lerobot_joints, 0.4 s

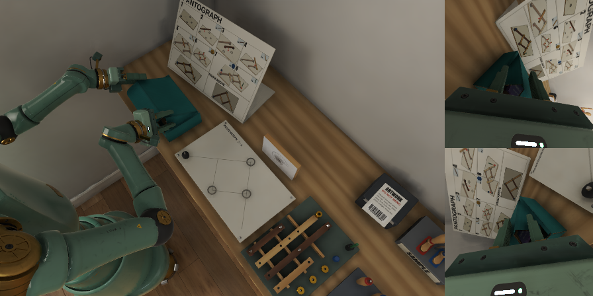R joints 44 19 -73 99 13 -99 -9, 539 -75 118, 86 -12 -50, -50 -45 -74, 33. L joints 23 14 -22 93 40 -53 -114, 601 124 122, 77 -40 -50, 15 -65 74, 44. Torso joints 380. Base. Camera 267 -565 955, 31 30 -90, 60 -79 -6
{"right_j1.pos": 43.6, "right_j2.pos": 18.8, "right_j3.pos": -72.8, "right_j4.pos": 99.0, "right_j5.pos": 13.4, "right_j6.pos": -98.8, "right_j7.pos": -9.0, "right_grip.pos": 30, "left_j1.pos": 23.4, "left_j2.pos": 14.0, "left_j3.pos": -21.6, "left_j4.pos": 93.2, "left_j5.pos": 40.0, "left_j6.pos": -53.0, "left_j7.pos": -113.6, "left_grip.pos": 40, "t1.pos": 380.3, "forward.pos": 0.0, "left.pos": 0.0, "turn_left.pos": 0.0}

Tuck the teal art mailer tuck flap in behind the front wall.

{"right_j1.pos": 43.6, "right_j2.pos": 19.1, "right_j3.pos": -73.0, "right_j4.pos": 99.2, "right_j5.pos": 13.2, "right_j6.pos": -98.7, "right_j7.pos": -9.1, "right_grip.pos": 29, "left_j1.pos": 27.3, "left_j2.pos": 14.5, "left_j3.pos": -16.1, "left_j4.pos": 100.1, "left_j5.pos": 50.5, "left_j6.pos": -75.5, "left_j7.pos": -96.0, "left_grip.pos": 40, "t1.pos": 379.9, "forward.pos": -0.1, "left.pos": 0.1, "turn_left.pos": 0.0}
